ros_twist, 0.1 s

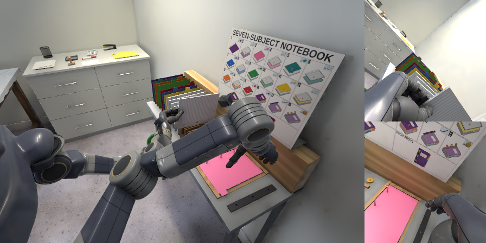R 612 -82 180, -9 20 -97, 99 -4 -10, 96, tips 15 -12 123, 21 106 124, 4 106 125, -13 107 122, -28 104 102. L 572 262 163, 97 24 1, 24 -97 -5, 0, tips 15 -41 124, 21 -54 125, 4 -54 125, -12 -54 120, -27 -56 109. Base. Camera 277 -320 594, 37 71 -60, 88 -47 -1

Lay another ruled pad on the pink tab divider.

right_twist: {linear: {x: 0.000, y: 0.000, z: 0.000}, angular: {x: 0.00, y: 0.00, z: 0.00}}
right_gripper: {position: 0.096}
right_thumb: {thumb_x: 0.000, thumb_y: 0.000, thumb_z: 0.000}
right_index: {index_x: 0.000, index_y: 0.000, index_z: 0.000}
right_middle: {middle_x: 0.000, middle_y: 0.000, middle_z: 0.000}
right_ring: {ring_x: 0.000, ring_y: 0.000, ring_z: 0.000}
right_little: {little_x: 0.000, little_y: 0.000, little_z: 0.000}
left_twist: {linear: {x: -0.003, y: -0.109, z: 0.115}, angular: {x: 0.71, y: -0.03, z: -0.24}}
left_gripper: {position: 0.000}
left_thumb: {thumb_x: 0.000, thumb_y: 0.000, thumb_z: 0.000}
left_index: {index_x: 0.000, index_y: 0.000, index_z: 0.000}
left_middle: {middle_x: 0.000, middle_y: 0.000, middle_z: 0.000}
left_ring: {ring_x: 0.000, ring_y: 0.000, ring_z: 0.000}
left_little: {little_x: 0.000, little_y: 0.000, little_z: 0.000}
cmd_vel: {linear: {x: 0.000, y: 0.000}, angular: {z: 0.00}}
